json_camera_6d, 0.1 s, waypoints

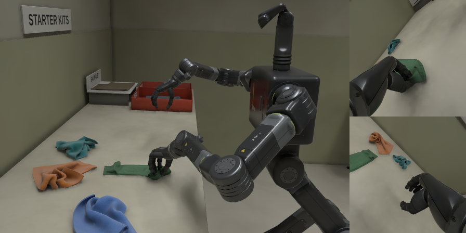R -60 -51 1533, -12 95 28, -98 -7 -18, 40, tips 15 19 124, 21 74 125, 4 74 125, -13 75 122, -28 77 109. L -59 216 1267, -20 88 42, 71 43 -56, 5, tips 16 -34 125, 22 -53 126, 4 -54 126, -13 -49 122, -27 -49 109. Base. Camera 602, 4 -96 -29
{"right": {"position": [-0.060, -0.051, 1.533], "rotation": [0.147, 0.296, -0.944, -0.982, -0.074, -0.176], "gripper": 0.040, "thumb": [0.015, 0.019, 0.124], "index": [0.021, 0.074, 0.125], "middle": [0.004, 0.074, 0.125], "ring": [-0.013, 0.075, 0.122], "little": [-0.028, 0.077, 0.109]}, "left": {"position": [-0.059, 0.216, 1.267], "rotation": [0.673, -0.188, 0.715, 0.711, 0.431, -0.556], "gripper": 0.005, "thumb": [0.016, -0.034, 0.125], "index": [0.022, -0.053, 0.126], "middle": [0.004, -0.054, 0.126], "ring": [-0.013, -0.049, 0.122], "little": [-0.027, -0.049, 0.109]}, "base": [0.000, 0.000, 0.000]}

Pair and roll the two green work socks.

{"right": {"position": [-0.061, -0.050, 1.533], "rotation": [0.147, 0.296, -0.944, -0.982, -0.074, -0.176], "gripper": 0.040, "thumb": [0.015, 0.019, 0.124], "index": [0.021, 0.074, 0.125], "middle": [0.004, 0.074, 0.125], "ring": [-0.013, 0.075, 0.122], "little": [-0.028, 0.077, 0.109]}, "left": {"position": [-0.054, 0.211, 1.267], "rotation": [0.659, -0.200, 0.725, 0.741, 0.342, -0.578], "gripper": 0.000, "thumb": [0.016, -0.051, 0.119], "index": [0.020, -0.043, 0.122], "middle": [0.004, -0.049, 0.124], "ring": [-0.013, -0.048, 0.122], "little": [-0.027, -0.049, 0.109]}, "base": [0.000, 0.000, 0.000]}
